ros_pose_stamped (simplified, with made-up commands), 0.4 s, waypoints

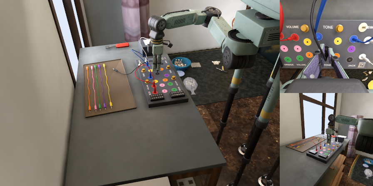R 555 -230 75, 3 1 -100, 0 -100 -1, 10. Base. Camera 782 781 728, -10 -77 -63, -98 17 -5
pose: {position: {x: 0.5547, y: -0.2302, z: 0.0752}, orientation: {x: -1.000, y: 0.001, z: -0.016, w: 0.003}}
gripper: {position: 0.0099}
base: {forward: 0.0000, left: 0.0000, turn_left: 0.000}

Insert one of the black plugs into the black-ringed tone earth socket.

pose: {position: {x: 0.5558, y: -0.2302, z: 0.0604}, orientation: {x: -1.000, y: 0.001, z: -0.007, w: 0.003}}
gripper: {position: 0.0052}
base: {forward: -0.0001, left: 0.0000, turn_left: 0.000}
